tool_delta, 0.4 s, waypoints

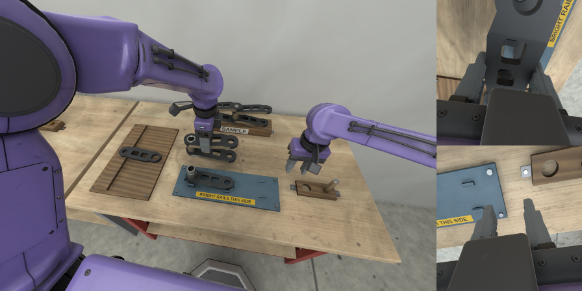R 255 472 298, 0 100 0, 99 0 -15, 38. L -36 423 377, -1 100 0, -15 0 -99, 56. Base. Head 11 50. Camera 602, 0 77 64, 100 0 0

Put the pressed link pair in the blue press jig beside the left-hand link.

R505614509499500500500 L602543510500501500490 B500500500
